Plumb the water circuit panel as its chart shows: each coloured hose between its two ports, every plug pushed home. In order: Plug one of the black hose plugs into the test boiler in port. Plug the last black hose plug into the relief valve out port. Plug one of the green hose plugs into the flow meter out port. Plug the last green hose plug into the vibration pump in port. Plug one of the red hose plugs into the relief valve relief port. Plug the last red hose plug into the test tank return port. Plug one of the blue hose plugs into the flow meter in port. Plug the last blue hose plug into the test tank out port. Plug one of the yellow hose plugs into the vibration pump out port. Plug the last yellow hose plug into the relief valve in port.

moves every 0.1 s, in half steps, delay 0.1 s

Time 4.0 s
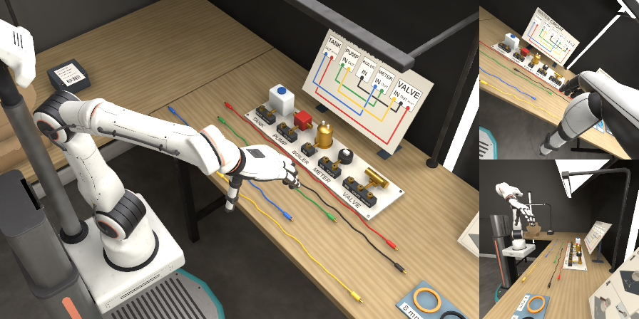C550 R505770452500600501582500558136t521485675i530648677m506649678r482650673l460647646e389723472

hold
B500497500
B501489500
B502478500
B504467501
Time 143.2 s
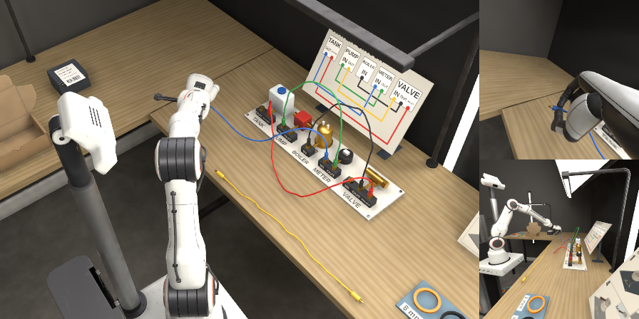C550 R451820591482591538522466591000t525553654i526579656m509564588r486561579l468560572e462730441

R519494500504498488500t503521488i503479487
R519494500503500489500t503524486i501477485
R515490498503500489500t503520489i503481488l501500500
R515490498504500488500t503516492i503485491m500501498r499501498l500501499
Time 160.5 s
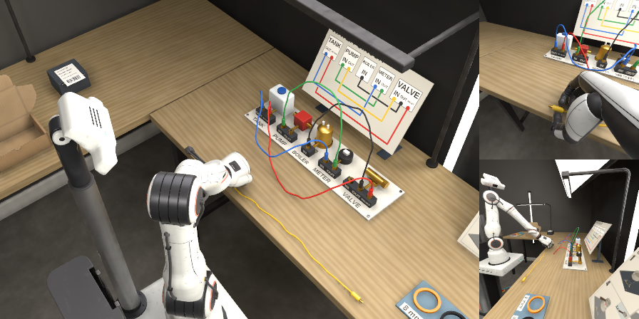C550 R475849528467589532574503567007t524546655i525588656m508561605r486557594l470555584e463720408

hold
Rt500503500i500496500
Rt500502500i501495500
Rt500502500
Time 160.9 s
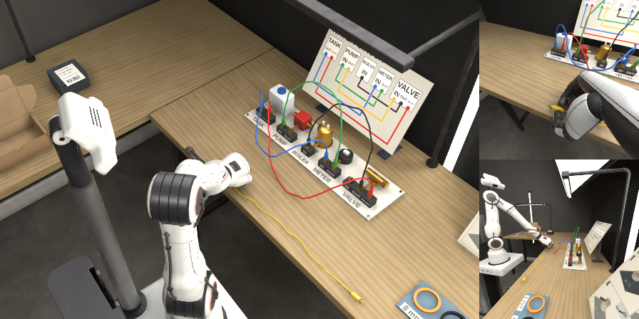C550 R475849527467589532574503567000t525551655i526583656m508561605r486557594l470555584e463720408

Rt500503500i500495500
Rt500504498i500495498m500501499r500500499l500501499
Rt502514493i503487492m500500496r500500496l500501497
Rt503523487i505479486m501500495r500500496l501500496
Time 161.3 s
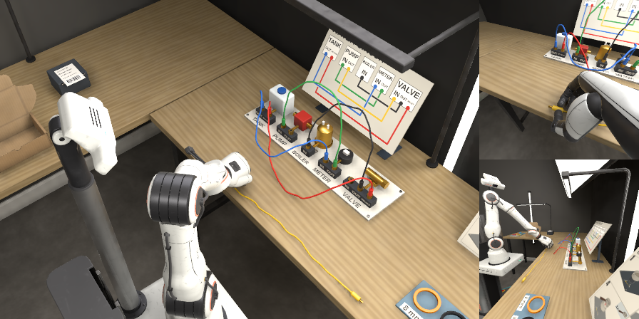C550 R475849527467589532574503567000t525553654i527579655m509562603r486557592l470556583e463720408

Rt503520489i504481489m500500495r500500496l501501496
Rt502517491i503484491m500500495r500500496l501501496
Rt502513494i503488494m500500496r500501496l501501497
Rt501510495i500490495m500500496r500501496l500501497
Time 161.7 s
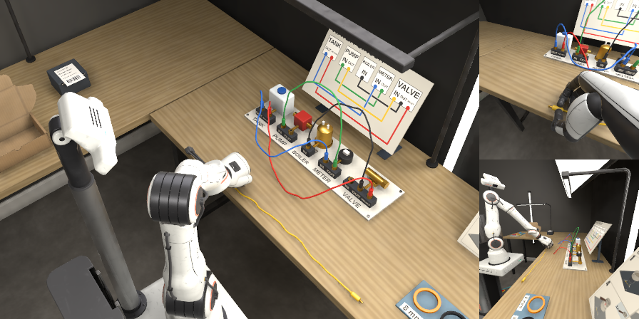C550 R475849527467589532574504567000t525553654i530579656m509562597r486557587l470557578e463720408

Rt501511495i497490495m500500496r500501496l500501497
Rt502510495m500500496r500501496l500501497
Rt502513494i502488494m500501496r499501496l500501497
Rt503515492i503486492r499501497
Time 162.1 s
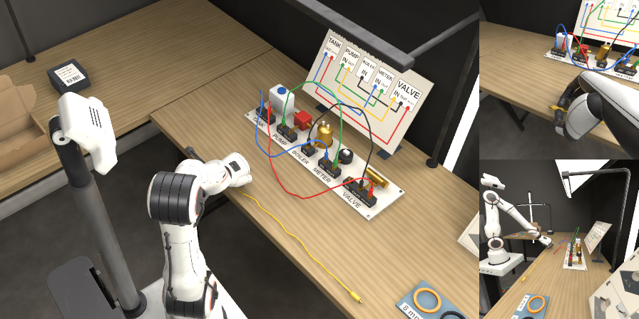C550 R475849527467589532574503567000t524553654i526579656m509562592r486558582l470558574e463720408

R501494497502500499500t503518491i503483491m500502498r499502498l500501498
R501480497504500500500t503520489i504481489
R501458497508496498500t502518490i499483490m500501498r500502499l500501499
R501434497511490491500t503514492i496488493m500501498r500502498l500501499
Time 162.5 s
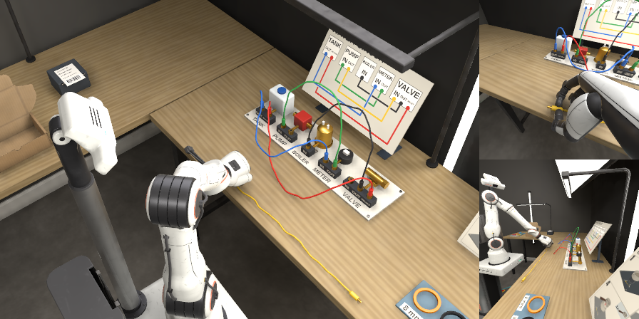C550 R475846527468589534574502567000t523553654i530578656m509564589r486560580l469559572e463720406

R504416500513482483500t503510495i498491495
R512414504509472473500t503513493i498489493r500501499
R519418512506466468500t504516492i503486492m500500501l501499501
R530434519504468467500t504518490i503484490r500500501
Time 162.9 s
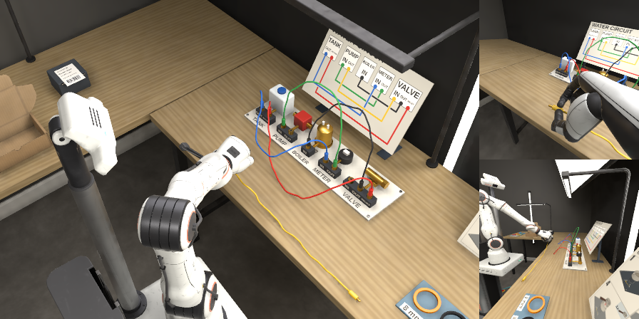C550 R478826529478591536557482580000t524553654i526579656m509565588r486561578l468560571e460721391

R538452524501472471500t504521488i504481488
R542462526502470468500t505524486i505478486
R543466528504468467500i505478486
R546470530504468465500
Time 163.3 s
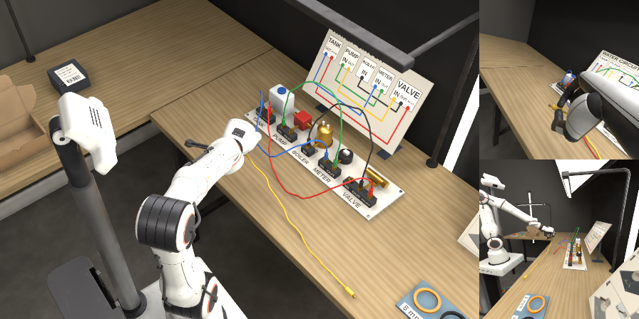C550 R487819534491594533533471590000t524553654i526579656m509565588r486561579l469559572e460720394

R553470533505464457500
R551478530505466457500
R550482528506466456500
R551482530508466455500
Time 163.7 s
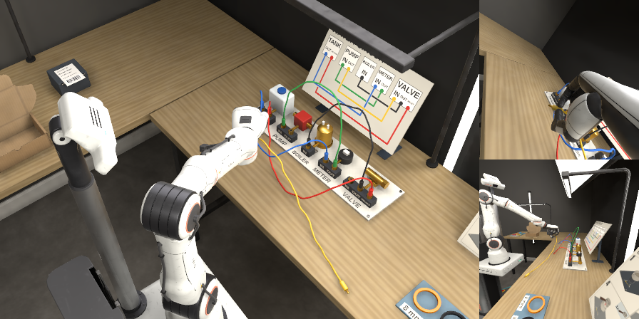C550 R499814543512592537497463593000t524553654i526579656m509565588r486561579l469559572e462720402

R552484532509468453500
R554486531509468450500
R555490530513468448500
R556494531514470447500
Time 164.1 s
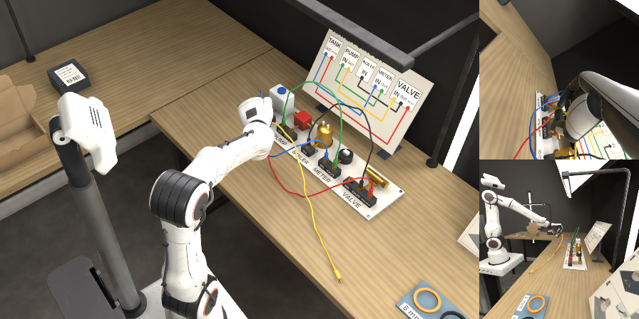C550 R512811551534580550460464584000t524553654i526579656m509565588r486561579l469559572e466721410

R559496535513474445500
R560500536513478445500
R565508538514480442500
R566524539511482442500
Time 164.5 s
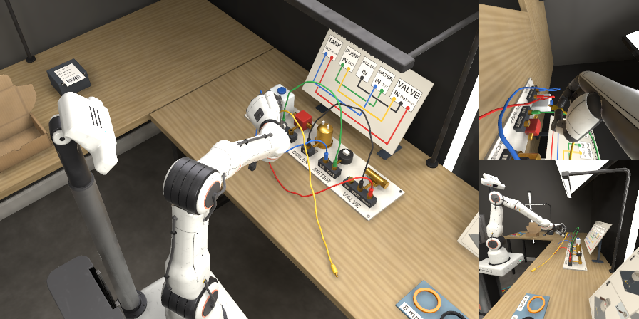C550 R526810561552555565433479571000t524553654i526579656m509565588r486561579l469559572e473723420

R555556537505486450500
R540578532502490461500
R524572520499494479500
R511546510497498495500t504525486i505476485
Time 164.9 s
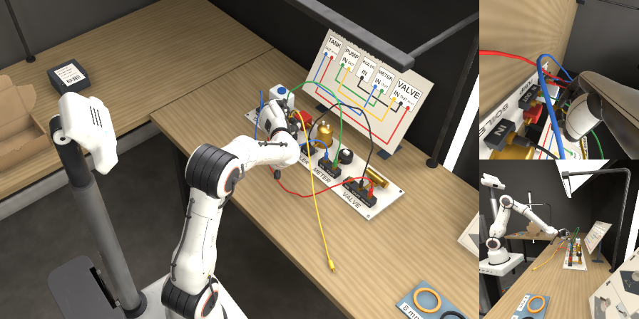C550 R536822568560538571425497566000t524553654i526579656m509565588r486561579l469559572e481728432

R503522501
hold
Rt503522488i504479487r499501499l500500499
Rt502518491i503483490m500501498r499501497l500501498
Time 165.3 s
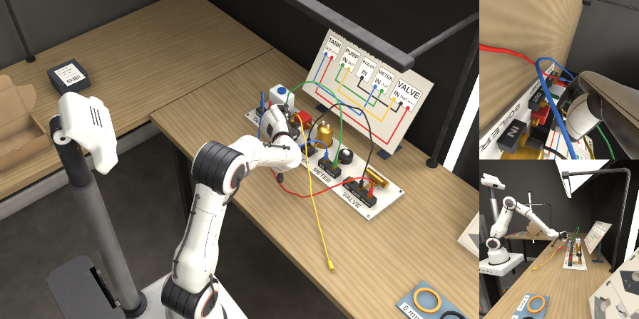C550 R537826569560538570424498565000t524553654i527578656m509565588r486561579l469559572e484730436

Rt502514494i502487493
Rt502512495i501488494m500500499r500500499l501500500
Rt502512494m500499501r500500501
hold
